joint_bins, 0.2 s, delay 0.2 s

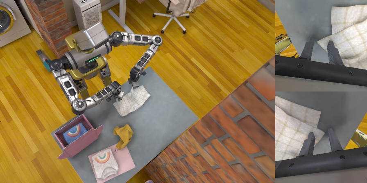R joints 84 7 -104 104 79 -77 -22, 327 47 15, 3 2 -100, -85 -52 -3, 33. L joints 69 64 -91 133 68 -81 -40, 306 219 15, 3 -1 -100, 94 -34 3, 33. Torso joints 430. Base. Camera 874 -293 1546, -30 30 -90, 57 82 8

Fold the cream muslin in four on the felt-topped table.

128 127 128 126 129 127 127 52 128 128 128 127 127 128 128 50 128 128 128 128
